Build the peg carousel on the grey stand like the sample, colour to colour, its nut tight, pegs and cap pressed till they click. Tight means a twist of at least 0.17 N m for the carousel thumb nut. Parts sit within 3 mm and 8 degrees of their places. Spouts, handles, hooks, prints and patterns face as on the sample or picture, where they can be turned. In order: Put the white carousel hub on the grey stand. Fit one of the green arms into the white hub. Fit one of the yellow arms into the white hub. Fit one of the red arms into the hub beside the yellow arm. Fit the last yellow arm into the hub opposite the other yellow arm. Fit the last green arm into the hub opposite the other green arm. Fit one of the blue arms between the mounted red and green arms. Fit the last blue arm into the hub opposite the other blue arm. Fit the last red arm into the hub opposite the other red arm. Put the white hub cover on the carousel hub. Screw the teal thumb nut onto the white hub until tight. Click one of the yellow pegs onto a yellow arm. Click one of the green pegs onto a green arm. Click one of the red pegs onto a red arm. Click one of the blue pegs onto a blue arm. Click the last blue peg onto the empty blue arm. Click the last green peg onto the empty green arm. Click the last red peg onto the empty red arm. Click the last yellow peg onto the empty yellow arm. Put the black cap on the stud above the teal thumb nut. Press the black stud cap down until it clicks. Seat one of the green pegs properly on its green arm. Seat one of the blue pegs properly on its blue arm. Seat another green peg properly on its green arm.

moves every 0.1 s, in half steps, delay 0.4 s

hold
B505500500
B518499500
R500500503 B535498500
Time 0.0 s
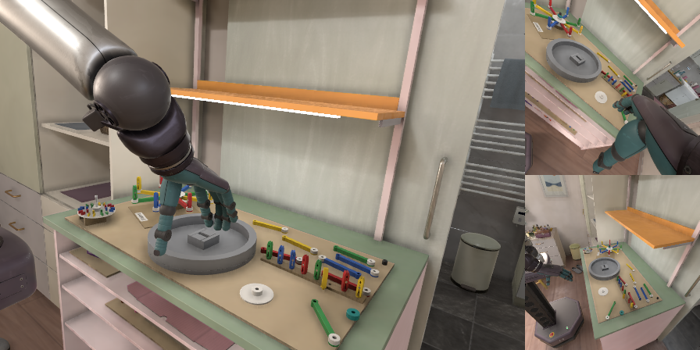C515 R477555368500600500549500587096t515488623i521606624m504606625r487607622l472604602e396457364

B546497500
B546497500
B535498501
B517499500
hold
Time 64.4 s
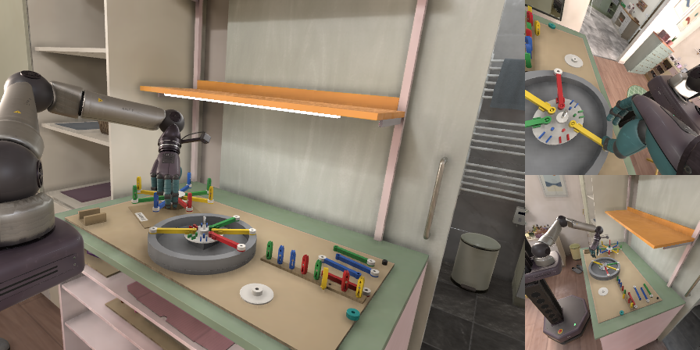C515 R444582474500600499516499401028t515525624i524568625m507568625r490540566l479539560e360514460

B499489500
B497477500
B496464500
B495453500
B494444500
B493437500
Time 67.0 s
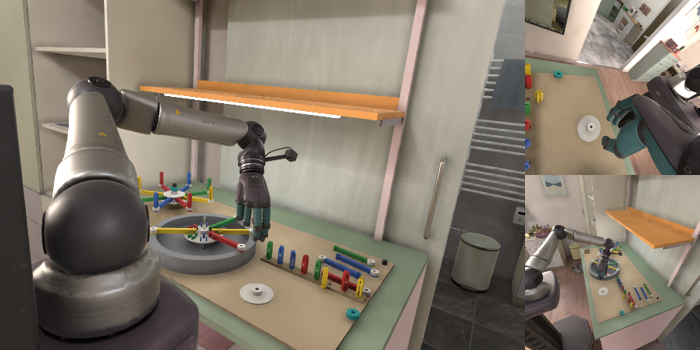C515 R505581431500600499516499401028t515525624i524568625m507568625r490540566l479539560e420514418

E568495
hold
hold
hold
hold
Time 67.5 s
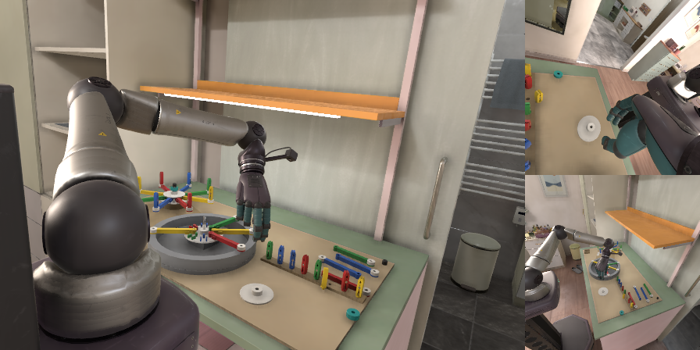C515 R505581431500600499516499401028t515525624i524568625m507568625r490540566l479539560e420514418

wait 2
R507498501500494500500
R517498508500486500500
R543500525500462500500
R572500541500438500500
R602500558500412500500
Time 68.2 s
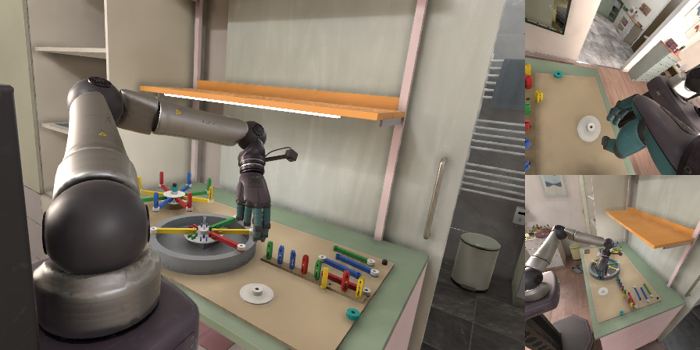C515 R505581431500600499516499401028t515525624i524568625m507568625r490540566l479539560e420514418

R622498569503396501500
R630498574503388501500e552476508
R634498577502384499500
R635502579501384497500
R636512578501382497500
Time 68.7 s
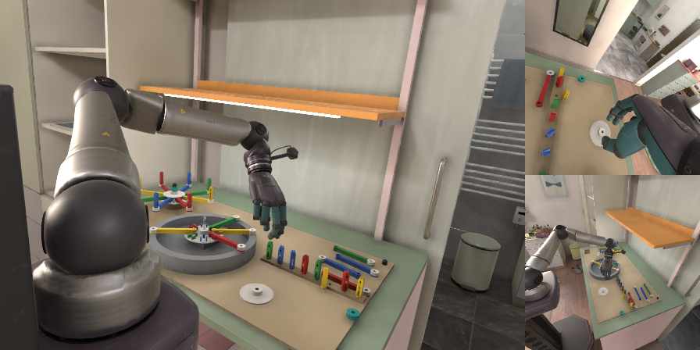C515 R514581437500600499544499410028t515525624i524568625m507568625r490540566l479539560e423513419

R636534578502382499500
R636558576502384499500
R628578575504388498500
R620590570504396498500
R614592566504402498500
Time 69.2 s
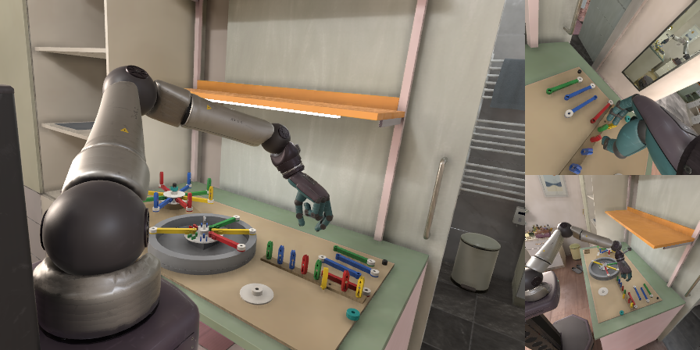C515 R541582453499600499596500471028t515525624i524568625m507568625r490540566l479539560e439506420

R608590562504408500500
R589570551506424499500
R564546533506448499500
R535522515506472498500
R513508505504488498500
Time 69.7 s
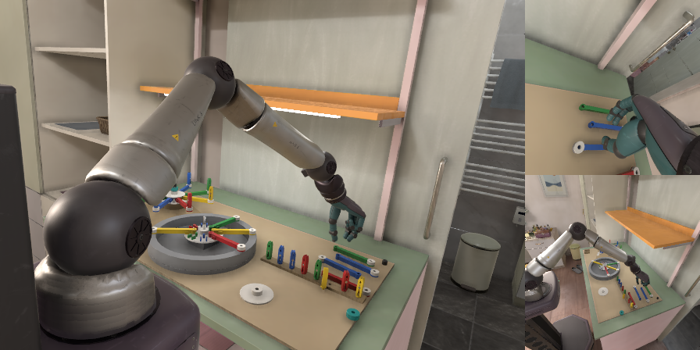C515 R567598469499600498588502547028t515525624i524568625m507568625r490540566l479539560e480500415

hold
hold
R499500498
hold
hold
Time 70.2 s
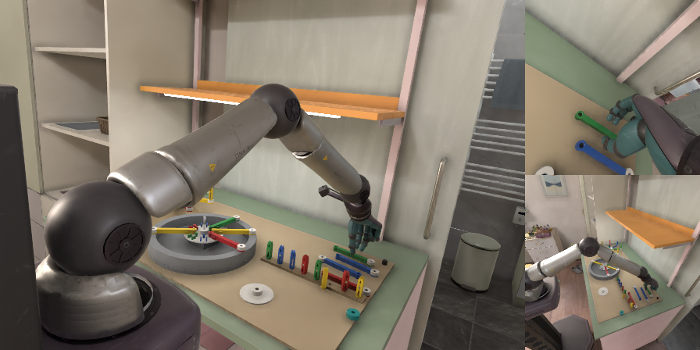C515 R580608476500600499566500575028t515525624i524568625m507568625r490540566l479539560e506509405

hold
hold
hold
R497498499
R496498502
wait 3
R499500498t500501500m500499500
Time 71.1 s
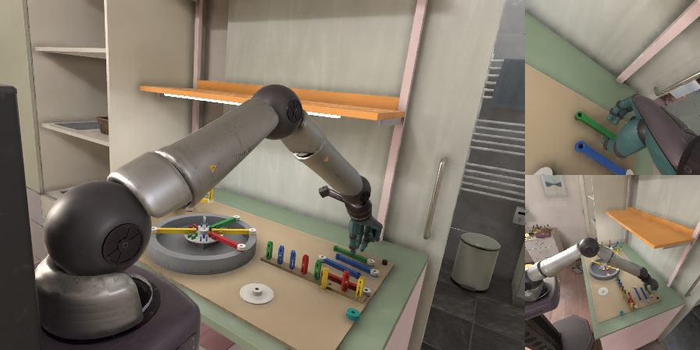C515 R580609476500600500566500576028t515525624i524568625m507568625r490540566l479539560e507510405

R499508498t500505500i500496500m500495500
R498518501
R498522501t500504500m500495500
R497522499t500504500i500496500m500495500
R499514498i500496500m500495500
R499508498t500504500i500496500m500495500
